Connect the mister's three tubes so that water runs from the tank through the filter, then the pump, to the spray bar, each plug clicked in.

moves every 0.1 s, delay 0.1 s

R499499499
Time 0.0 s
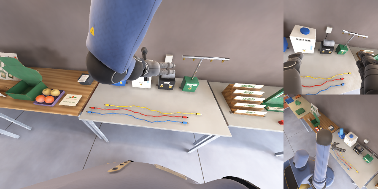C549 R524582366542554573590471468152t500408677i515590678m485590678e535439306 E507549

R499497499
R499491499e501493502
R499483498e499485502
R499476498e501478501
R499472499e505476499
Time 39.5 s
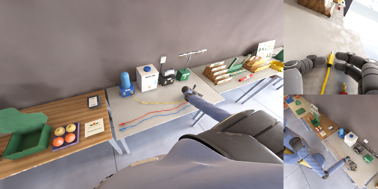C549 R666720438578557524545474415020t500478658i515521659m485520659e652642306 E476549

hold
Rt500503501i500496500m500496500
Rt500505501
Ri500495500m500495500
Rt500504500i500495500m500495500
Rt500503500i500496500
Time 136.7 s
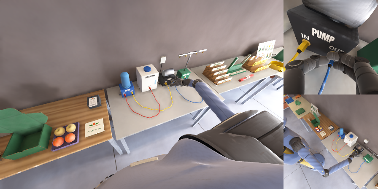C549 R600710479472564571581475553000t500485661i515500656m485517662e646646310 E476549

R502498495501500500500t500492499i500516502m500508499
R502498494502499500500t500495499i500516503m500504499
R502498493503499500500t500497499i500513503m500499499
R502499493504499500500t500500499i500507502
R501501493505499500500m500497499
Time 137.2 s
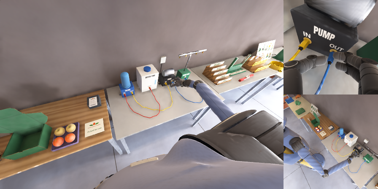C549 R602710477472563573580474553019t500478660i515516659m485523661e648646307 E476549

R501500496
hold
hold
hold
R499499498t500505500i500496500m500495500
R498500497i500495500
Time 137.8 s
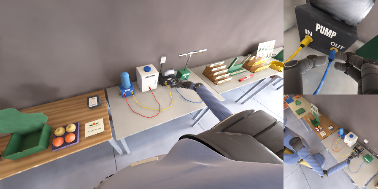C549 R602711476471559575580472553019t500478659i515519660m485520660e648648304 E476549

R498500497t500505500i500495500m500495500
Rt500504500i500495500m500495500
Rt500503500i500495500m500495500
Rt500504500i500495500m500495500
Rt500504500i500495500m500494500
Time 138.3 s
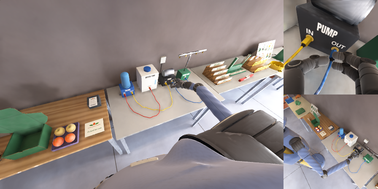C549 R602711475471559575580472553006t500485659i515513660m485514660e648648303 E476549

Rt500504499i500496500m500500499
Rt500500499i500500499m500499499
Rt500505497i500497498m500494497
R500498501t500509494i500493496m500489495
R500497502t500513492i500490495m500487493
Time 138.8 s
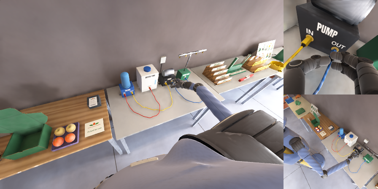C549 R602711475471559575580472553000t500488659i515507659m485511661e648648303 E476549

R499497504i500493496
R498497506m500487493
R497497507i500496498
R497496508e498498510
R497495510
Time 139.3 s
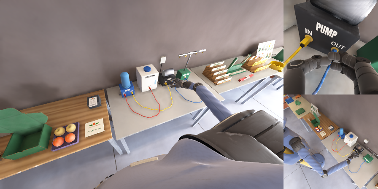C549 R601712477471560575580472553000t500490657i515501656m485509659e647648305 E476549

R497495511t500512493m500488495
R496496510
R497495510
R497495511
R497495512
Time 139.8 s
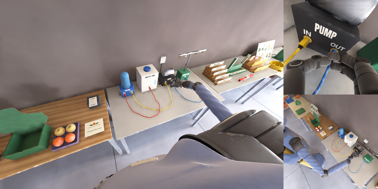C549 R601712479471560574580472553000t500489657i515501656m485509659e647647307 E476549

R496495512
R495495511
R496495508
R498495503
R501495497
R502495493
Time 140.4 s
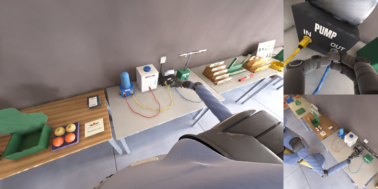C549 R601711478471560575580472553000t500490657i515501656m485509659e647647306 E476549

R501496493
R501496495t500512492i500495497m500487494
Rt500512492
hold
Ri500495497
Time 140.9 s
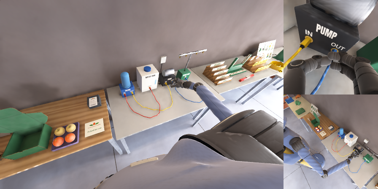C549 R602711476471559575580472553000t500490659i515501657m485509661e648647304 E476549

R501498496t500504495i500503500m500496496
R502498495t500489499i500516502m500511498
Rt500480502i500523503m500521499
R501499495t500476503i500526502m500523500
R500499497t500484502i500518501m500515500
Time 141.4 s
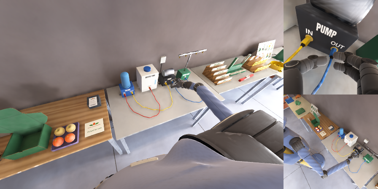C549 R602711475471559575580472553013t500481658i515515659m485518660e649647303 E476549

R500498497m500506500
R502492492
R504486486
R507480478t500501499
R509474473t500501499e522485478
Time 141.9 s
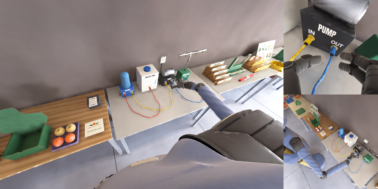C549 R604707471471559575580472553045t500465660i515532660m485533660e651646300 E476549

R511469468
R512466466
R512465465500499500500
R512464465
R512464465e521481470
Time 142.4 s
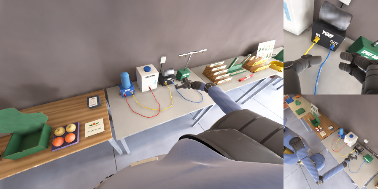C549 R610691454472559575580471553044t500466659i515532660m485533660e663638285 E476549

R511464466e519481471
R509469471
R508475478
R506482484
R504487488
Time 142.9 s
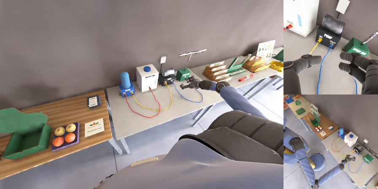C549 R615675440471559575580472553044t500466659i515532660m485533660e672630271 E476549

R502493493
hold
hold
hold
R499498499
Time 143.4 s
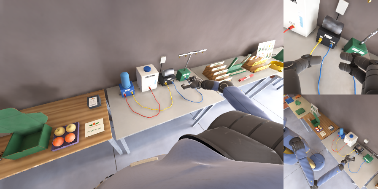C549 R616673438471559575580472553044t500466659i515532660m485533660e672629268 E476549

hold
hold
hold
hold
hold
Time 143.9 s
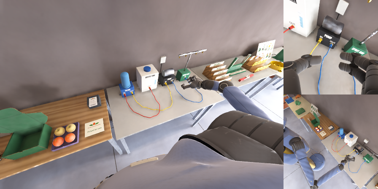C549 R616673438471559575580472553044t500466659i515532660m485533660e672629268 E476549

done
